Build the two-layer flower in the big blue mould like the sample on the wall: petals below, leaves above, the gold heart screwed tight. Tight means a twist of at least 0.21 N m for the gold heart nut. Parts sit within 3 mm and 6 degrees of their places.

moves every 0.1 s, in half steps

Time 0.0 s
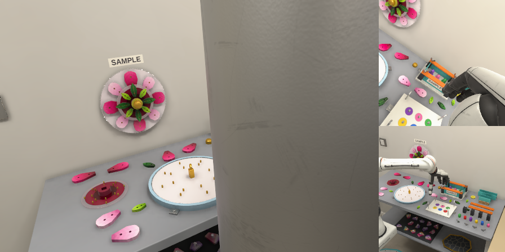C521 R574545419500600499460500592136t521485675i530648677m506649678r482650673l460647646e529493310

hold
Ri499500500m500497500
Ri497500500m500473498r500485502l500497502
Ri494500500m501437479r501441491l502469509
Ri493500499m502423446r502416458l509424494
Rm503444439r503428424l511413455
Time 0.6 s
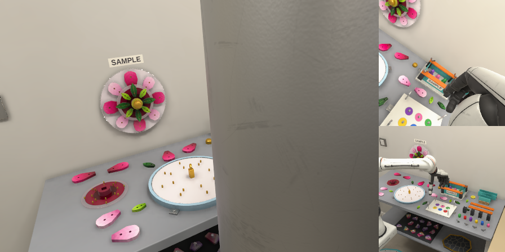C521 R574545419500600499460500592111t521484675i524647677m507586655r483590662l463610655e529493310

Rm502476456r501466433l506444432
Rr501494464l502483451
Rm500498491l501501480
Ri499501500m500500493r501501497l501502494
Rt500506501i499496500l501502495
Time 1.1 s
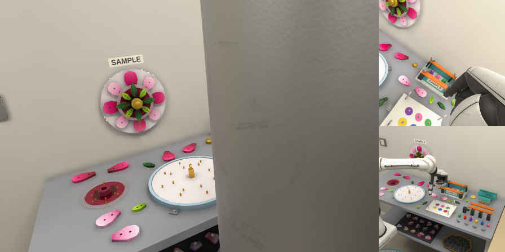C521 R574545419500600499460500592097t521484675i522643678m508561608r485557595l470554589e529493310

Rt500511501i500490500l500501496
Rt500513501i500488500
Rt500513500i500489500
Rt500512500i500488500
Rt500513500i500488500
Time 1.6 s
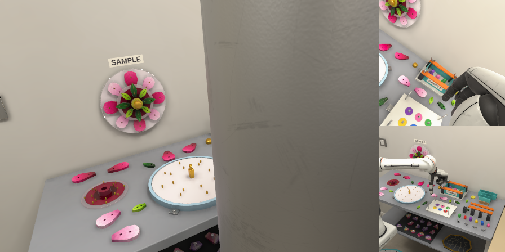C521 R574545419500600499460500592070t522503676i521627678m509562605r486557594l469555585e529493310

Rt500513500i500489500
Rt500512500i500488495
Rt500510499i500488489
Rt500509494i501488482
Rt500510487i500496491 B498494500
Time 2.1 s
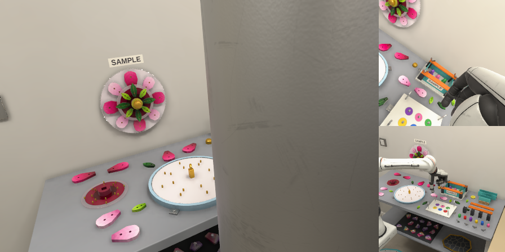C521 R574545419500600499460500592042t522521675i522605667m509562605r486557594l469555585e529493310

Rt500509484i501497491 B494481500
R504502499t500503491 B489466500
Rt501508492i502490494 B486455500
Rt502505495i501497497 B484450500
Rt502501496i500501500 B484451500
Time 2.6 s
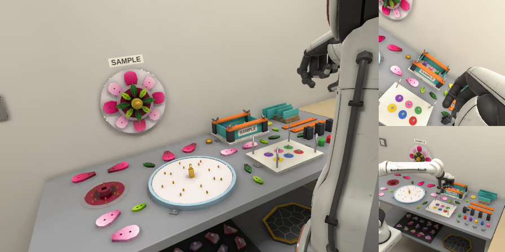C521 R593546421500600499460500592025t523534658i524597656m509562605r486557594l470555585e548493311

B486458500
Rt499498500i499503502 B490469500
Rt499499500 B495484500
Rt499500500
hold
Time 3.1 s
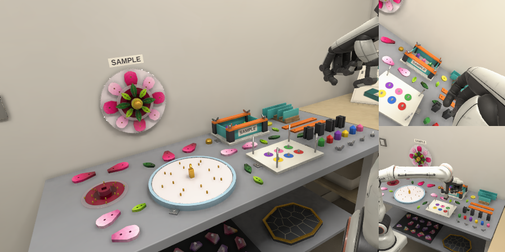C521 R608546422499600499460500592030t523531656i523602658m509562605r486557594l470555585e563493313

hold
hold
hold
hold
hold
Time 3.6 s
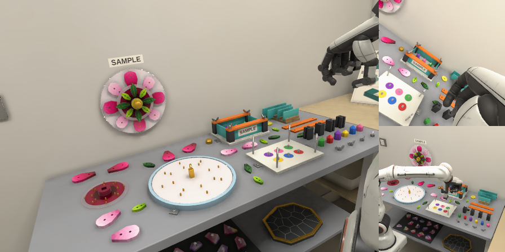C521 R608546422499600499460500592030t523531656i523602658m509562605r486557594l470555585e563493313

R485494498t501503498i501497498
R465492497500502500500t500503499i500497499
R435506499500506500500t501510497i502490497m500500497r500500497l501501497
R411526502500508500500t499499501i500498499m501500500r500500501l501500500
R396542507501508499500t500506498i501492497m500500498r500500498l501500498
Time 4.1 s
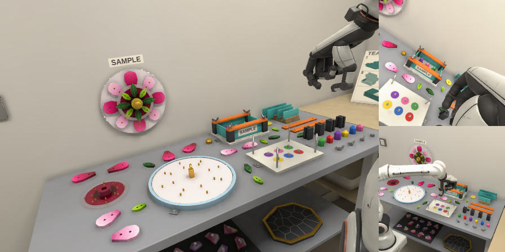C521 R592549422500600499464501593021t523536655i524596656m509562604r486557593l470556584e558493306

R392548514503508500500t500497500i499503500m500500502r500500502l500499502
R393552521501508501500l500500501
R395554527501508501500
R398556533503506500500i500502501
R400556536504506502500
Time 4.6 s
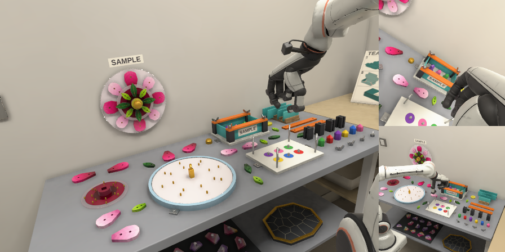C521 R563564429501600499471501596024t523535654i524598656m509562605r486557594l470555585e558494297

R399560540503508503500
R401560543504508502500
R405562544504506502500
R408564547503504503500
R411570547501504501500
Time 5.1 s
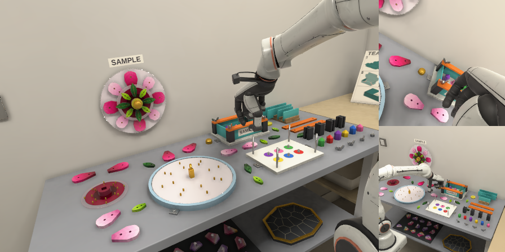C521 R537581440501600499477501597024t523534654i524598656m509562605r486557594l470555585e561493308

R415574549503506500500
R427576544
R440574535503502503500
R463562522503502503500
R485546511
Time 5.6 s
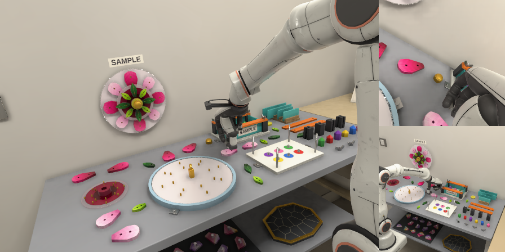C521 R521600449501600499480501598024t523534654i524598656m509562606r486557594l470555585e557494326

R497524503
hold
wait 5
R501498499
hold
hold
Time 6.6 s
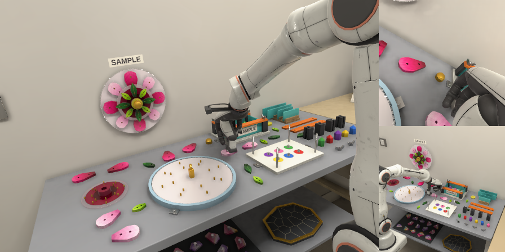C521 R521602450500600500480500598024t523534654i524598656m509562606r486557594l470555585e556494327

R503512497
R504522496
R504522496
R502514496
R499506499500500500500
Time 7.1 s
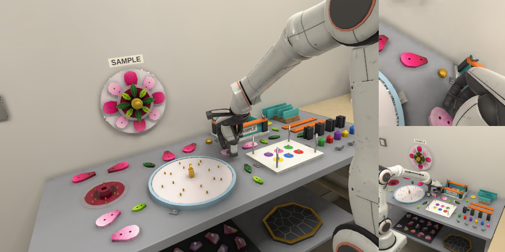C521 R521606449500600500480500598024t523534654i524598656m509562606r486557594l470555585e556495328

R500502500
hold
R501498499
hold
hold
hold
R500498497
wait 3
Rt501507500i500495500
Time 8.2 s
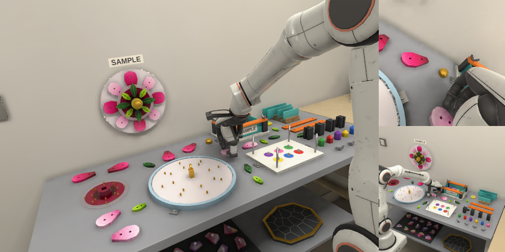C521 R521607449500600500480500598024t523534654i524598656m509562606r486557594l470555585e556495328

hold
Ri501495500
Rt500500499i501497499
Rt500506497i501491496m500500497r500500497l500500497
Rt501512495i502486494m500499495r500500496l501500496
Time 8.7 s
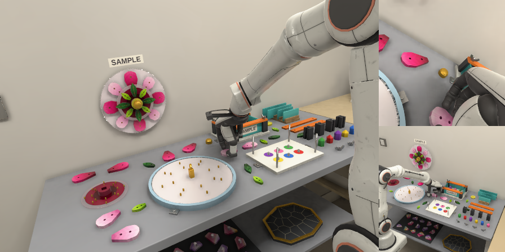C521 R521607449500600500480500598020t524537654i524595657m509562605r486557593l470556584e556495328

R500498500t501515495i502485494r500500496l501501496
R500496500t501516495m500500495r500500496l501501496
Rm500500495r500500496l501501496
Rr500501496
Rm500500496r500501496l500501497
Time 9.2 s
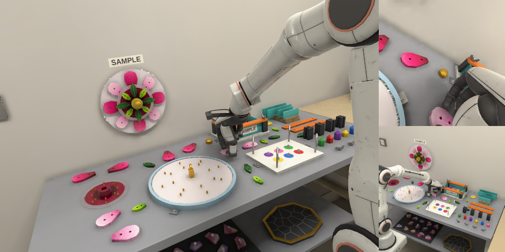C521 R521606449500600500480500598019t524538655i524595657m509561597r486557586l470557578e556495328

Rt501516494m500500496r500501496l500501497
hold
R499490496m500501496r499501496l500501497
R491476492500502500500
R474464483500508500500
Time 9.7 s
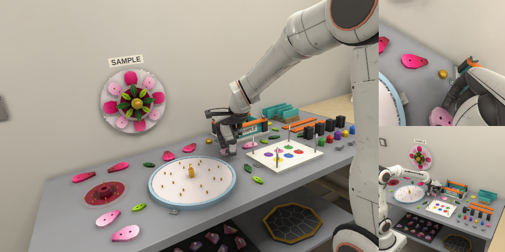C521 R520604448500600500481500598020t524538655i524595657m509562591r486559581l469559573e556494327

R451460469500516500500m500502498r500502499l500501499
R430464458500524500500
R416470451499528499500
R408478448499530499500
R404484444500532500500
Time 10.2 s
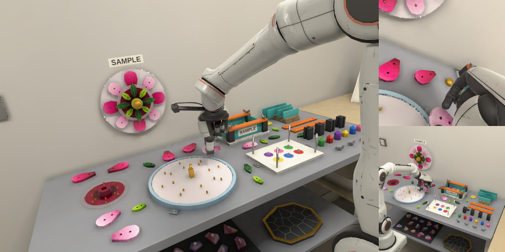C521 R501596437501600500503500600021t524538655i524595657m509564589r486560580l469560573e554493321

R400490442499534501500
R394496439497536500500
R397504439497534500500
R404508444497530500500
R418512450497526500500
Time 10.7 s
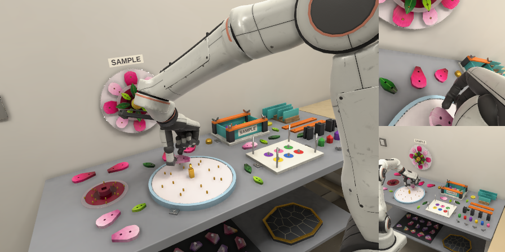C521 R474594421501600501535499593021t524538655i524595657m509564589r486560580l469560573e542496325

R441518464497518500500
R464520478496510501500
R485512489
R499504496
hold
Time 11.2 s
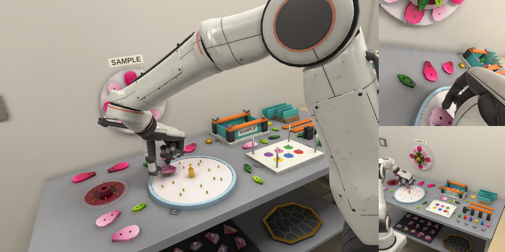C521 R465598416501600500544500590021t524538655i524595657m509564589r486560580l469560573e534498328

hold
hold
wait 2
R504498499
hold
R503498500
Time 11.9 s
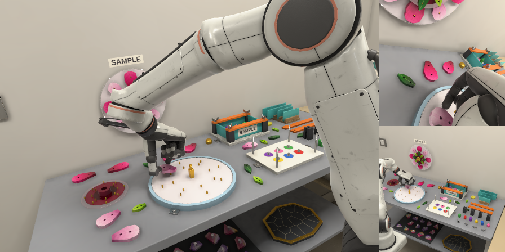C521 R465598416501600499544500590021t524538655i524595657m509564589r486560580l469560573e535498328

hold
hold
R503502500
R503508500
R501512499500498500500
R501512499
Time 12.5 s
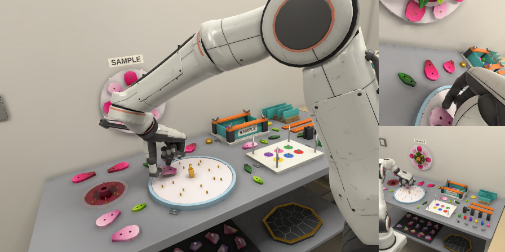C521 R465600416501600499543500590021t524538655i524595657m509564589r486560580l469560573e534499328

R503512500
R503510500
R501506499
R501502499
hold
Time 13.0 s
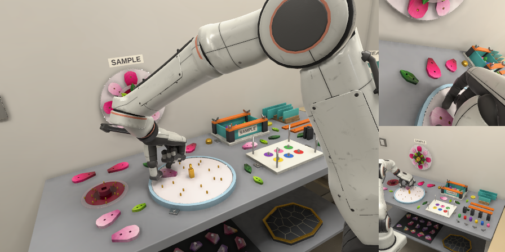C521 R465602416501600499543500590021t524538655i524595657m509564589r486560580l469560573e534499329

hold
Rt501511496i502489496r500501499
R503498500t500503499i500497499r500500499
R503496500t500499500i500501500r500499500
R501494499t500498500i500502500r500499500
R496486493500496500500t500497500i500503500
R488478481500488500500m500499504r500499502l500499502
R475474463501474501500m500499508r500499506l501496504
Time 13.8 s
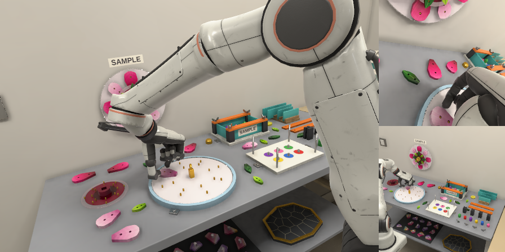C521 R463600414501600499539500592024t524535655i524598657m509564590r486559580l469559573e535498328

R462476448501460501500m500499508r500499505l500498506
R455484441500452500500m500500509r500499509l502497506
R451490436500446500500m500499508l501499507
R451494434499446501500i500500499m500499507r500499506l501499506
R451496434499446501500l500500503
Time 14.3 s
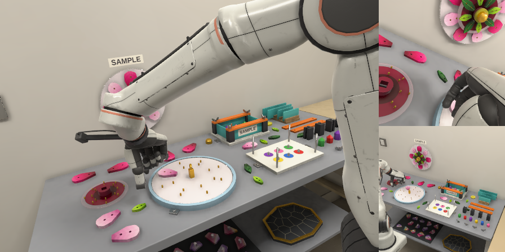C521 R451596398502600500495500600024t524534655i524598657m509562604r486557591l470555583e543495320

R451500436499444501500r500500503l500500502
R451502436497444503500
R450504435497444503500
R453508435499446501500
R454512439498450504500
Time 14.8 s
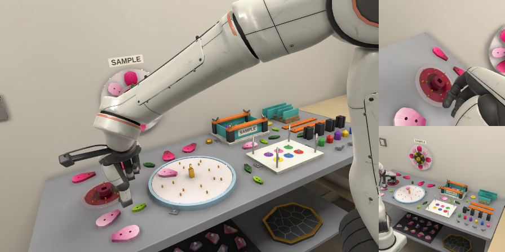C521 R437598380503600501445501583024t524534655i524598656m509562605r486557594l469555585e546494316

R458514444498456504500
R468518459497468503500
R482518473497480503500
R492512488
hold
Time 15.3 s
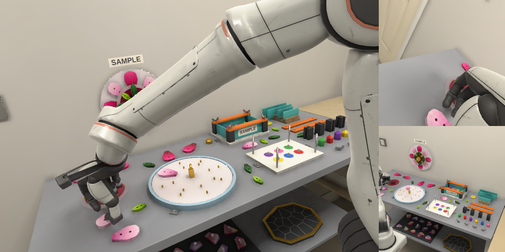C521 R429602370502600501425501566024t524534655i524598656m509562605r486557594l469555585e544494317

R503498500499500501500
R503498500
hold
hold
R500510500
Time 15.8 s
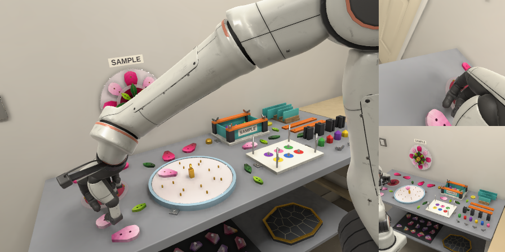C521 R429602370501600500425501566024t524534655i524598656m509562605r486557594l469555585e544494317

R499520499
R501520499
R503512500
R503506500
hold
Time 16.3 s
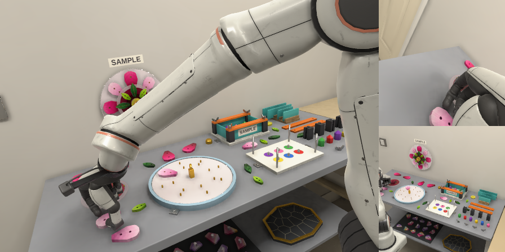C521 R429607370501600500425501566024t524534655i524598656m509562605r486557594l469555585e543495317

hold
hold
Rt500506499i500495500
hold
Rt500505500
Rt500501499
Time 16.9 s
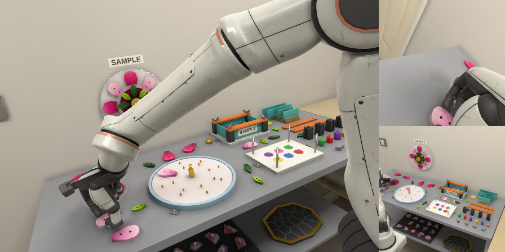C521 R429607370501600500425501566020t524538655i524596657m509562605r486557594l469555585e543495317

Rt500506498i501492497m500500497r500500497l501501497
Rt501512495i503487494m500500495r500500496l501501496
Rt501514495i503485494r500500496
Rt502516495i503484494m500500495r499500496l501501496
R503496500m500500496r499500496
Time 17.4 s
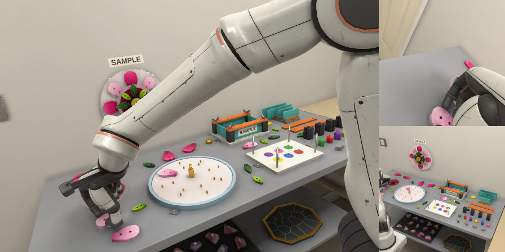C521 R429607370501600500425501566020t524537655i525595657m509562599r486557588l470557580e543495317

Rt501516494m500500496r500500496l501501497
Ri502485493m500500496r500501496l500501497
Rm500500496r500501496l500501497
Rm500500496r500501496l500501497
R504490502m500500496r500501496l500501497
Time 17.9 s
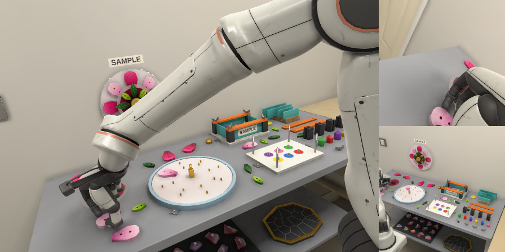C521 R429606370501600500425501566020t524537655i524595657m509562592r486558583l469558575e543495317

R510474502500498500500
R532460509500494500500m500502498r499502498l500501498
R563454519500488500500
R585460526500484500500
R591470526499482501500m500500499r500502499
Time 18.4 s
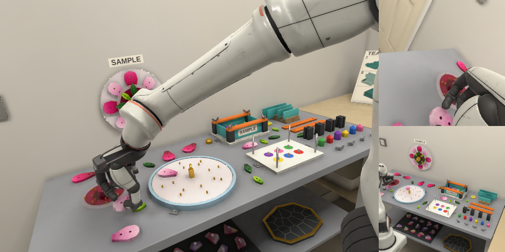C521 R443597375501600500419500558021t524537655i524595657m509564590r486560580l469559572e555493313

R591482526499482499500
R592488528499482499500
R593494529499480499500
R596500529499480499500
R598508528499480499500
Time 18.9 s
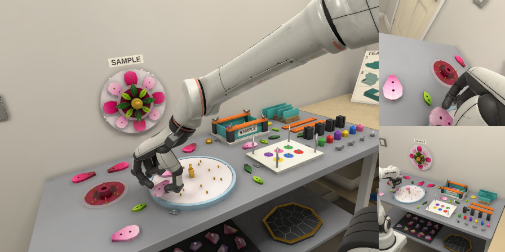C521 R468595382500600500409500542020t524537655i524595657m509564589r486561579l469559572e567493304

R585514526500484497500
R557518519500490497500
R531518510
R514510504
hold
